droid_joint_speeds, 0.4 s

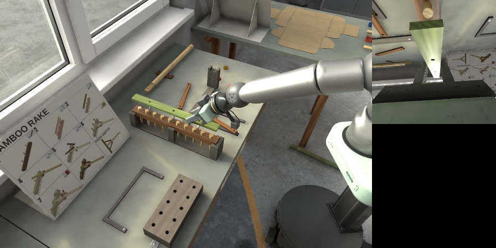R joints -39 43 -56 108 66 11 155, 661 -106 156, 58 -38 -72, 55 84 0, 30. Torso joints 475. Camera 743 625 878, -6 -69 -72, -100 8 0

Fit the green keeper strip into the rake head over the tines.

[0.07, 0.01, 0.12, 0.01, 0.05, -0.10, -0.07, 1.00, 0.000]
